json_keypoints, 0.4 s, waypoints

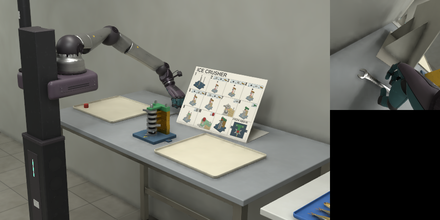R 672 -72 18, -1 -1 -100, -2 -100 1, 14, tips 17 26 107, 18 67 108, 6 43 75, -10 40 67, -22 39 59. Base. Camera -1142 -1862 813, 66 69 -30, 72 -69 0
{"arm": {"points": [673.3, -70.0, 138.3, 672.9, -54.6, 18.1, 672.1, -88.4, 18.6], "thumb": [17.3, 26.4, 106.9], "index": [17.6, 67.3, 108.0], "middle": [6.0, 43.1, 74.6], "ring": [-9.8, 40.3, 66.5], "little": [-21.7, 39.2, 59.3]}, "base": [0.0, 0.0, 0.000]}

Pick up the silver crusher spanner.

{"arm": {"points": [673.2, -70.5, 112.9, 672.9, -55.1, -7.3, 672.1, -88.8, -6.9], "thumb": [17.3, 26.5, 106.9], "index": [17.6, 67.5, 108.1], "middle": [6.0, 43.1, 74.7], "ring": [-9.9, 40.3, 66.6], "little": [-21.5, 39.2, 59.2]}, "base": [0.0, -0.1, 0.000]}
